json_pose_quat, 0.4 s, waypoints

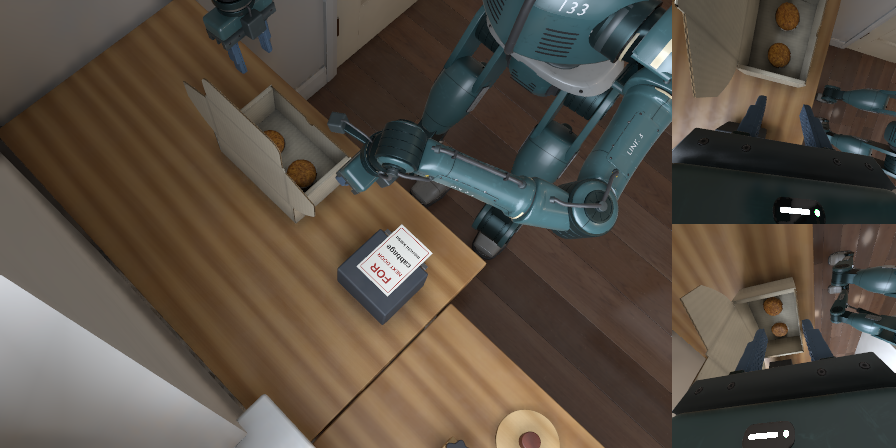R 481 -313 216, 1 18 -98, -100 2 0, 50. L 506 -49 178, -1 -40 -92, -100 2 0, 48. Base. Camera 899 273 1239, -26 -24 -93, -68 73 0
{"right": {"position": [0.481, -0.313, 0.216], "rotation": [0.068, -0.698, 0.710, 0.063], "gripper": 0.050}, "left": {"position": [0.506, -0.049, 0.178], "rotation": [0.147, 0.686, -0.699, 0.142], "gripper": 0.048}, "base": [0.000, 0.000, 0.000]}

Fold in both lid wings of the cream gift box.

{"right": {"position": [0.576, -0.377, 0.225], "rotation": [0.080, -0.689, 0.717, 0.071], "gripper": 0.029}, "left": {"position": [0.604, -0.030, 0.217], "rotation": [0.220, 0.660, -0.689, 0.203], "gripper": 0.028}}
